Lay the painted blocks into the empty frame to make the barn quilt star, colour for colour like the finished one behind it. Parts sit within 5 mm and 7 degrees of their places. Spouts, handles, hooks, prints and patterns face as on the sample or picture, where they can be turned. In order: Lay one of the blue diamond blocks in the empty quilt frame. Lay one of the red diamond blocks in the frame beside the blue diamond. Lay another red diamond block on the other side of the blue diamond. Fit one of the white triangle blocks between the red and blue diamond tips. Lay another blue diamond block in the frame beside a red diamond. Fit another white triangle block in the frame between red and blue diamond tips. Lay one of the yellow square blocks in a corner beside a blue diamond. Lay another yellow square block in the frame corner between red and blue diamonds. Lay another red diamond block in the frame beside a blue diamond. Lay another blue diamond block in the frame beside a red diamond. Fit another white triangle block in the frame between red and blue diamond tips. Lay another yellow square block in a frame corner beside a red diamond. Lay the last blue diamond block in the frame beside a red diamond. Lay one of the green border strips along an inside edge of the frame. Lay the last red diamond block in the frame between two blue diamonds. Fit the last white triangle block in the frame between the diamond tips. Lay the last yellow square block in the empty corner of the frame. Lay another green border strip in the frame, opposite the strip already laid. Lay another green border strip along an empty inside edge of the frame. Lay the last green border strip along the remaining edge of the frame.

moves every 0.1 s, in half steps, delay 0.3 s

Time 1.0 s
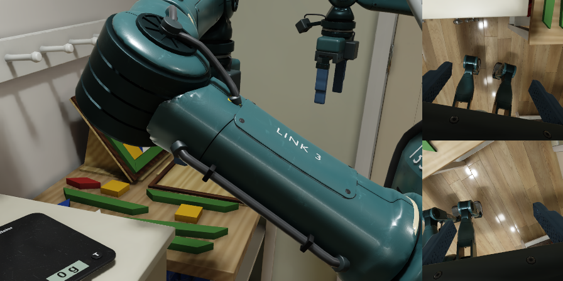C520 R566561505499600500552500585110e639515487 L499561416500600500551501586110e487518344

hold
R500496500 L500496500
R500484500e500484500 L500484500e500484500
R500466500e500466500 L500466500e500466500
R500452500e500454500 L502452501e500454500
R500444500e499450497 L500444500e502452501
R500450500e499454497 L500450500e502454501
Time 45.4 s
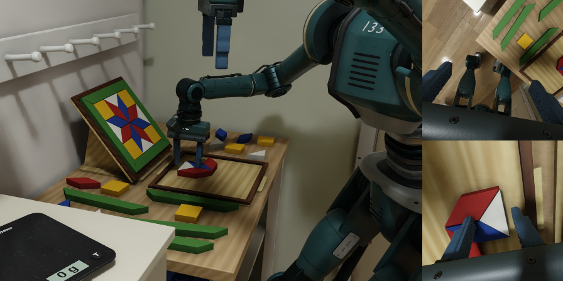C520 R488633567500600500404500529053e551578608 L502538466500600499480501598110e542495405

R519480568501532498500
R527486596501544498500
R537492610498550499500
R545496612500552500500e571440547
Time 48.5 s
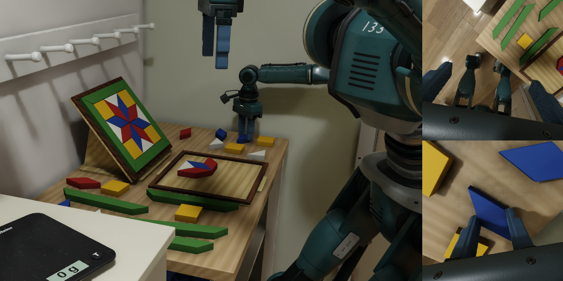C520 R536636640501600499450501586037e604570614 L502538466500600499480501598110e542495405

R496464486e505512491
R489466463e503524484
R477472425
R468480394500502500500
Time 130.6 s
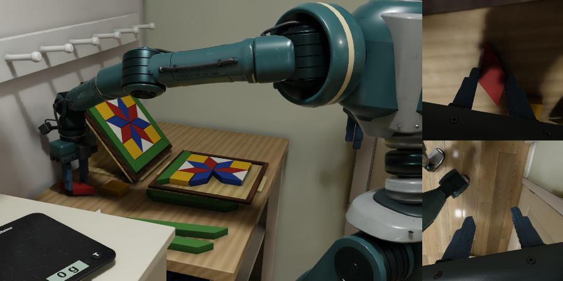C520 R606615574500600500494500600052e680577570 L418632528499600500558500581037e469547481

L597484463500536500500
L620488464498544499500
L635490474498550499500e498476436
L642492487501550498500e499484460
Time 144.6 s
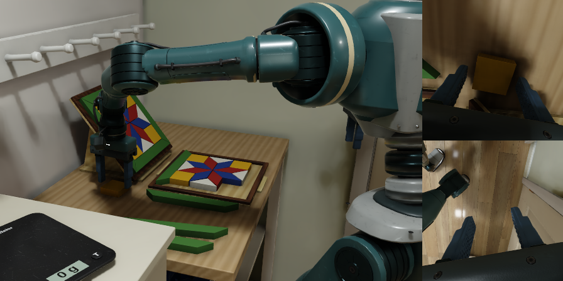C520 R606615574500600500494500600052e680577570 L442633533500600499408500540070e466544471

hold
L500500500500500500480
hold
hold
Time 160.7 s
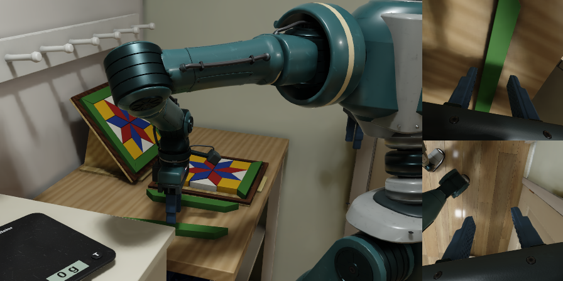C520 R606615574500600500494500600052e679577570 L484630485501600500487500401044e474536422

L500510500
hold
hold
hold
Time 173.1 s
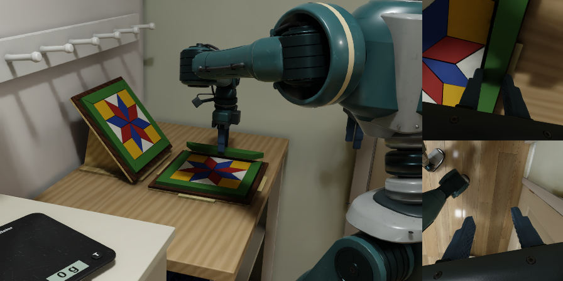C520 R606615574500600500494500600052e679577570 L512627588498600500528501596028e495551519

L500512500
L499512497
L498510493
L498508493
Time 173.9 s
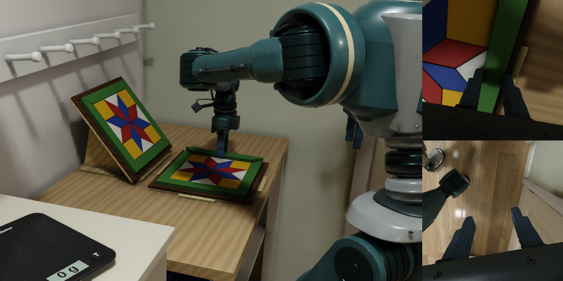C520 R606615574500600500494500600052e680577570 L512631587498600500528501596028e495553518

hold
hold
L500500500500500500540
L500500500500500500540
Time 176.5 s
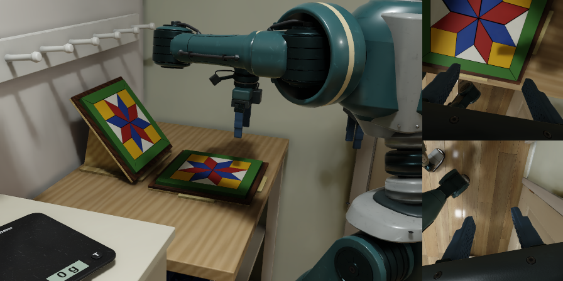C520 R606615574500600500494500600052e680577570 L525605566498600500528500596089e481538508

hold
hold
hold
hold
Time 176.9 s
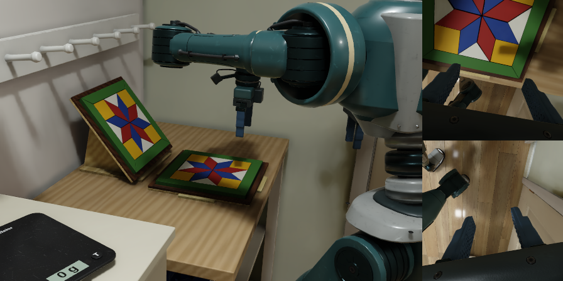C520 R606615574500600500494500600052e680577570 L525604565498600500527501596089e481538507

hold
hold
hold
hold
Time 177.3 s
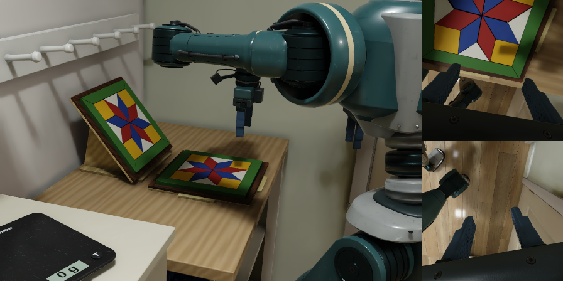C520 R606615574500600500494500600052e680577570 L525604565499600500528501596089e481538507

done
